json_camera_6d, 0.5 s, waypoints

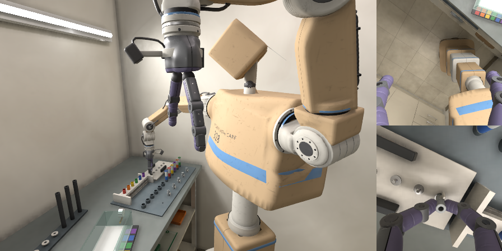R -239 291 1257, 1 98 22, 4 22 -98, 5, tips 0 -9 143, 0 12 144. L -8 5 347, 2 97 25, -33 -23 91, 126, tips 0 75 146, 0 -74 147. Base. Camera 646, -1 -97 -25
{"right": {"position": [-0.239, 0.291, 1.257], "rotation": [0.999, -0.015, 0.033, 0.035, 0.217, -0.975], "gripper": 0.005, "thumb": [0.000, -0.009, 0.143], "index": [0.000, 0.012, 0.144]}, "left": {"position": [-0.008, 0.005, 0.347], "rotation": [-0.942, 0.099, -0.320, -0.334, -0.234, 0.913], "gripper": 0.126, "thumb": [0.000, 0.075, 0.146], "index": [0.000, -0.074, 0.147]}, "base": [0.000, 0.000, 0.000]}

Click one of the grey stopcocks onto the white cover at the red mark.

{"right": {"position": [-0.239, 0.287, 1.256], "rotation": [0.999, -0.021, 0.034, 0.038, 0.219, -0.975], "gripper": 0.000, "thumb": [0.000, 0.021, 0.123], "index": [0.000, -0.033, 0.110]}, "left": {"position": [-0.011, 0.005, 0.350], "rotation": [-0.942, 0.100, -0.320, -0.334, -0.231, 0.914], "gripper": 0.126, "thumb": [0.000, 0.075, 0.146], "index": [0.000, -0.074, 0.147]}, "base": [0.000, 0.000, 0.000]}
